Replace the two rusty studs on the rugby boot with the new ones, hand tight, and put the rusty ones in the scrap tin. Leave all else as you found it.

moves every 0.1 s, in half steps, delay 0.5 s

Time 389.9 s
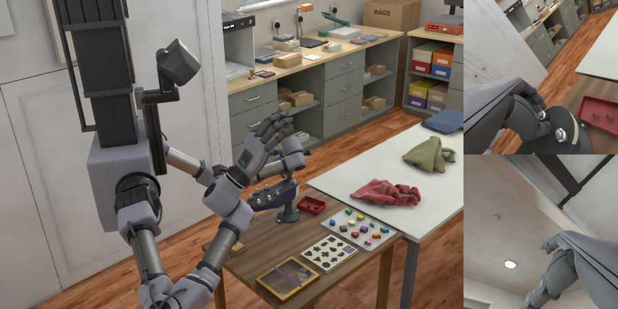C527 R524630522584491553503403477096t515488623i526605624m505606625r484606622l460602603e453702441 L545762694501600499544499410024t515473624i522434626m505434625r489460566l473462560e480725643

Li500501500m500501500
Lt500497500i500505500m500504500
Lt500495500i499506500m500505500
Li499506500m500505500
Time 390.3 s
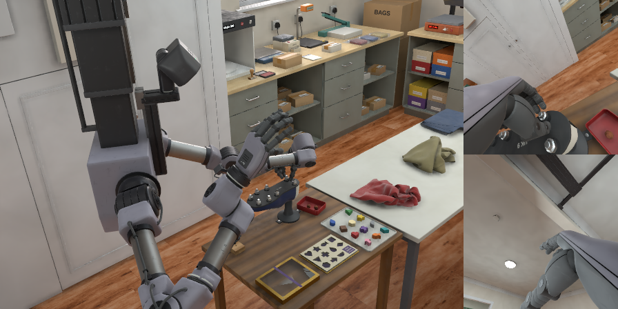C527 R524630522584491553503403477096t515488623i526605624m505606625r484606622l460602603e453702441 L544762694500600500570500429024t515473624i522434626m505434625r489460566l473462560e487713645

Lt500496500i499506500m500505500
Lt500496500i500502499m500505500
Lt500501500i500501499m500506500
Lt501494498i500506498m500503498
Lt502486495i499510497m500505496r500500498l500500498
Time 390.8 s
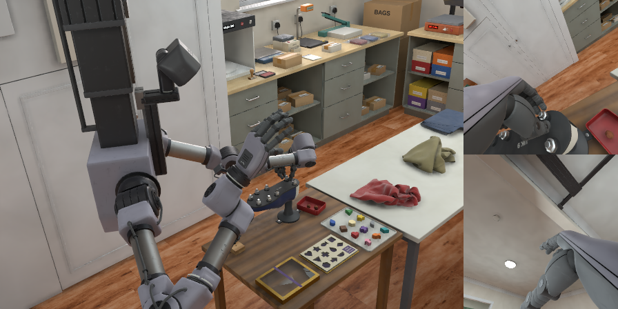C527 R524630522584491553503403477096t515488623i526605624m505606625r484606622l460602603e453702441 L544762694500600500570500429016t515469624i522439626m505438625r489460566l473462560e487713645

Lt502482494i499512497m500507496r500500497
Lt502484495i499510497m500506497l500500497
L502500499500520500500r500500497
L502500499500550500500i499511496m500506497r500500497l500500498
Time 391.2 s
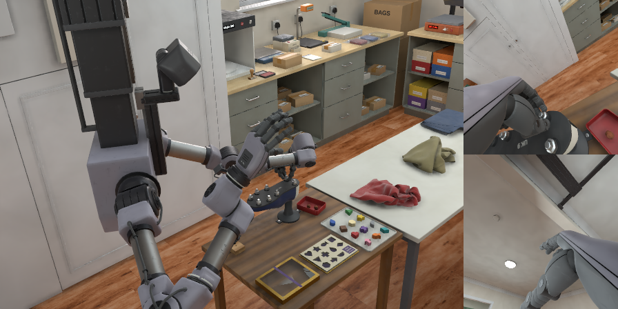C527 R524630522584491553503403477096t515488623i526605624m505606625r484606622l460602603e453702441 L544762694500600500570500429011t515468624i522441626m505442626r489460566l473462560e487713645

L502500499499578498500t502484495m500507497l500500498
L502502499499596498500t502481493i499512495m500508496r500499497l500500498
L502502499500606500500t503479492i499513495m500509495l500500498
L500500497500610500500i499513495r500499497l500499498
